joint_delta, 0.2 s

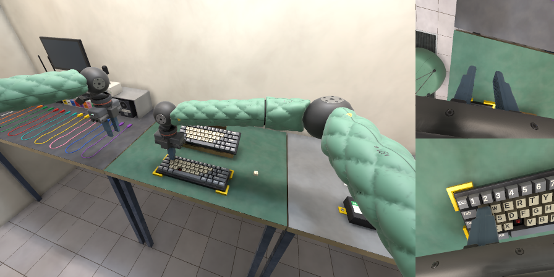R joints 88 3 -97 89 -92 82 96, 691 262 48, 0 0 -100, -17 -99 0, 0. L joints 108 74 -109 110 93 -86 -64, 691 500 153, 0 0 -100, 99 -16 0, 28. Torso joints 602. Camera 149 21 576, 79 13 -60, 16 -99 0

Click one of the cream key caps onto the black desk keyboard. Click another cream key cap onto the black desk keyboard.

R499499499499499499500500
